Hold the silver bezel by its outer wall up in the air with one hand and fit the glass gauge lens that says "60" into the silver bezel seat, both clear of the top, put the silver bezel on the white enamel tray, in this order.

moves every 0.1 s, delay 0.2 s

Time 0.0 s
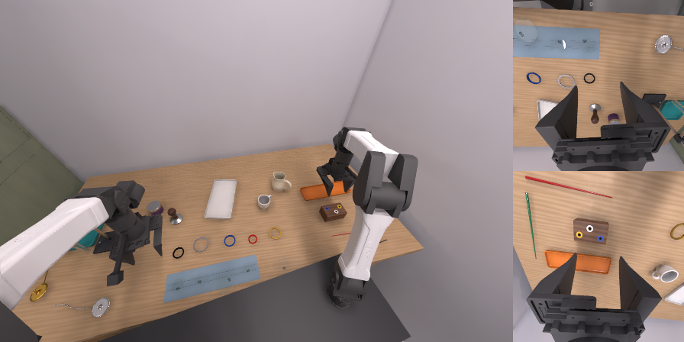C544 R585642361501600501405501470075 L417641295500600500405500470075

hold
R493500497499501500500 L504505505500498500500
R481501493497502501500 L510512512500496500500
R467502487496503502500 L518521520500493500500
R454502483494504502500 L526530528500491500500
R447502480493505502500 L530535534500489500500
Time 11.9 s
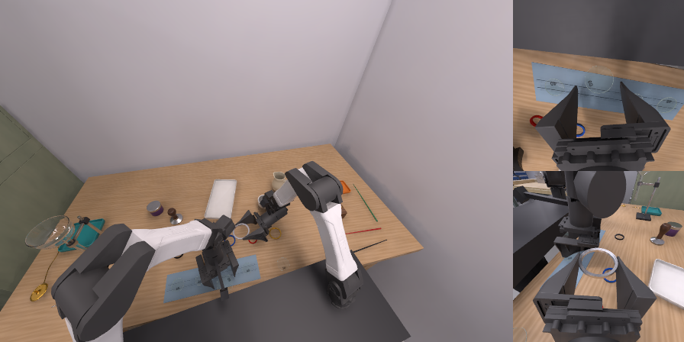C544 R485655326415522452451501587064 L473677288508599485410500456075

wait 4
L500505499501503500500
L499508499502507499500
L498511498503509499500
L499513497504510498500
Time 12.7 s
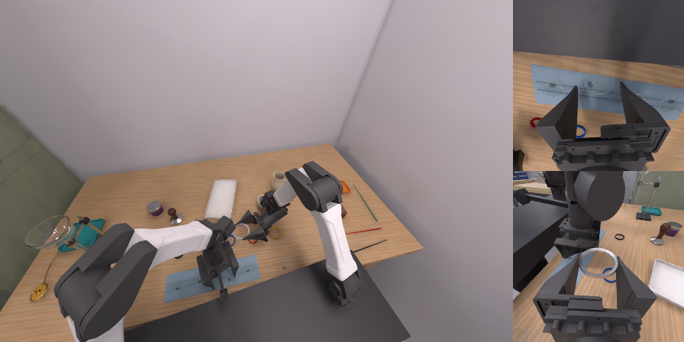C544 R485655326415522452451501587064 L473678288508599486408501460075

L500514497503508499500
L500513499
L499510500
L499507499
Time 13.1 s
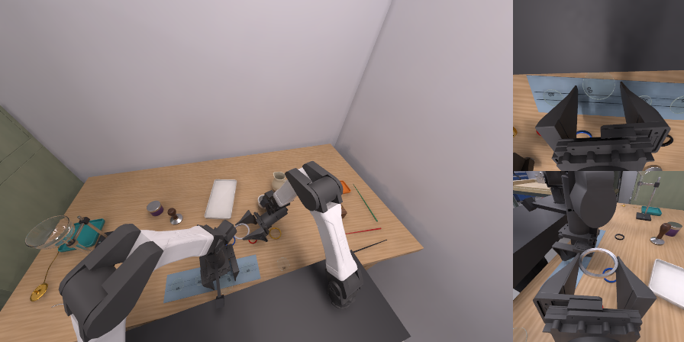C544 R485655326415522452451501587064 L473683287508599489405504469075

hold
L499503500
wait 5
L499503499500501500481
hold
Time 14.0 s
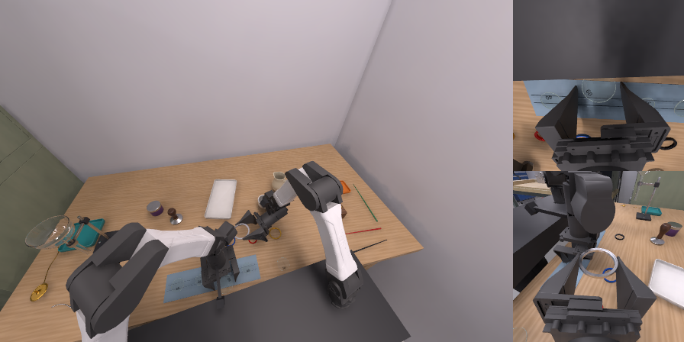C544 R485655326415522452451501587064 L473684287508599489405505469075

hold
hold
hold
L502503501500500499497
hold
L502503501
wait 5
L501502501500500500505
hold
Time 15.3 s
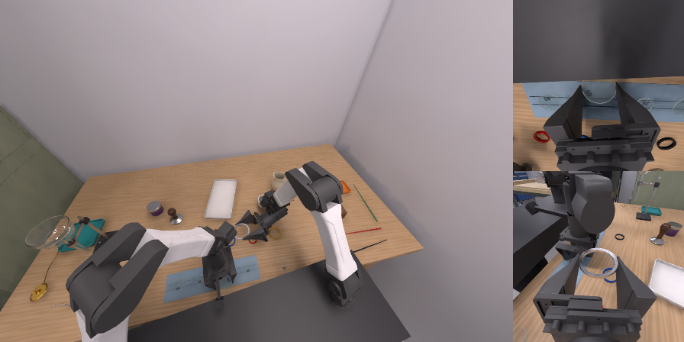C544 R485655326415522452451501587064 L473684287508599488405504470058

L500502501
hold
L501502500
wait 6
L500502500500500500493
hold
hold
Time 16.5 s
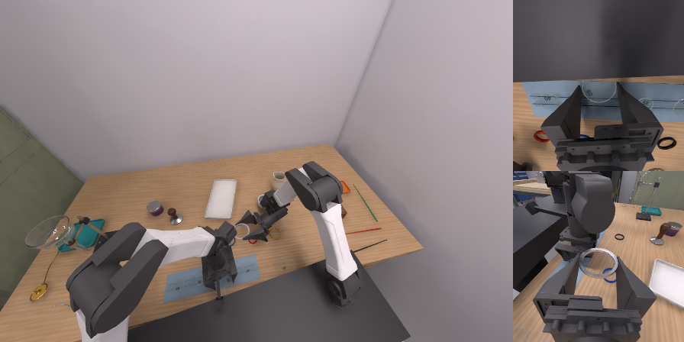C544 R485655326415522452451501587064 L473684287508599489405504470063

L501502500500500499496
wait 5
L500490501
L499477502500498499500
L495463508499495498500
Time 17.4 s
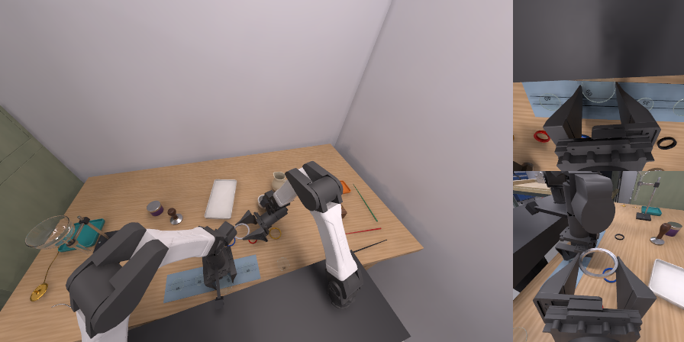C544 R485655326415522452451501587064 L472683287508599488405504470059

L490454515499491498500
L486450521499486497500
R498496500 L484451521498484497500
R489496496500497502500 L482453521497484496500
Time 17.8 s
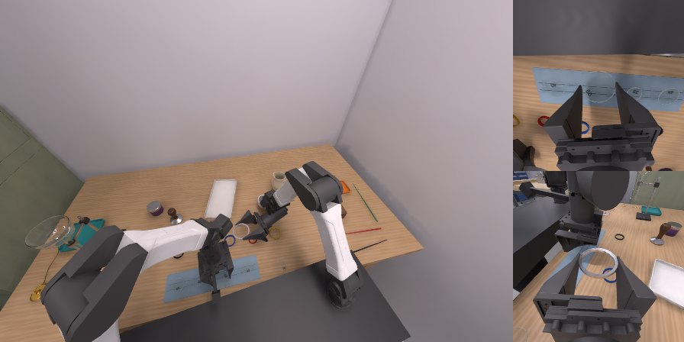C544 R485655326415522452451501587064 L469670291510599488408505462059

R479496491500493501500 L481453523496484496500
R465497483500488501500 L482462531497483496500
R456498479500485501500 L485474538497484497500
R455500477499485501500 L488488538497486497500
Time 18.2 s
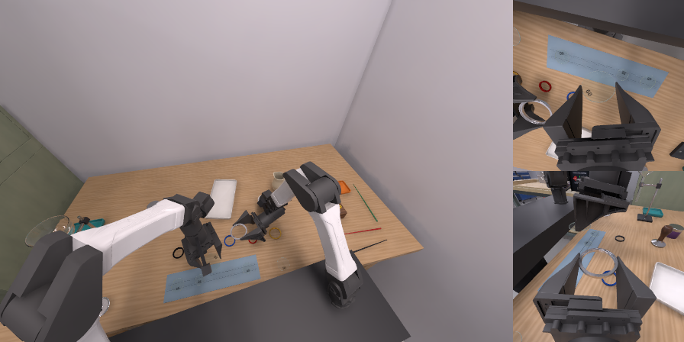C544 R479654323418522446445500584064 L462652300518598487419507442059

R460500479499486500500 L492498531497488498500
R469500484499489500500 L497506518498492499500
R478500489499493500500 L502510508499495499500
R488500493499496500500
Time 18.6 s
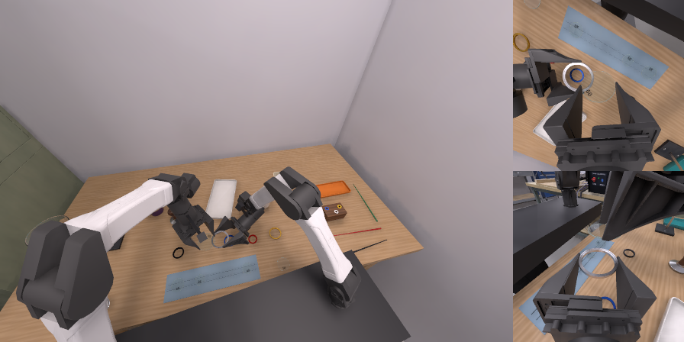C544 R462654315431521431429500570064 L458648314523597488431507428059

hold
R498499499
L501502499
hold
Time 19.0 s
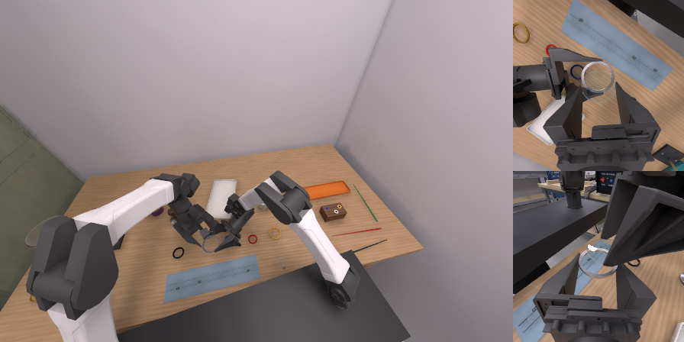C544 R459654313434521428427500568064 L458650314524596488433508427059

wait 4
L502501499
L503502498500500499500
L504505497
L505506496
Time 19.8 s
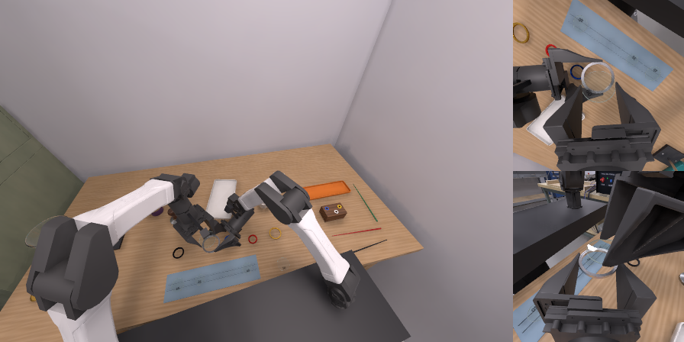C544 R459654313434521428427500568064 L459650314524596488433508427059

L505505497
L504503498
hold
hold
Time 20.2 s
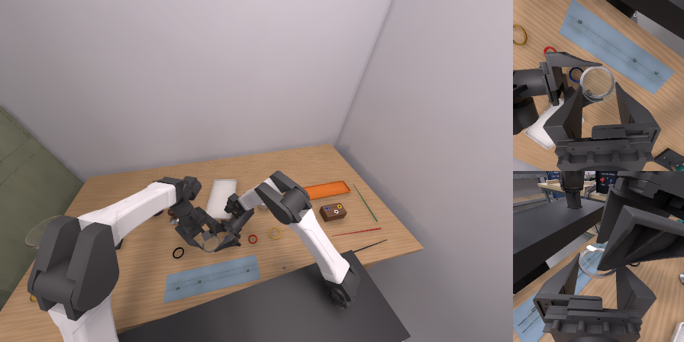C544 R459654313434521428427500568064 L460653313524596488432507427059

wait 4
L503500500
L504503500500500500500
L504503499
hold
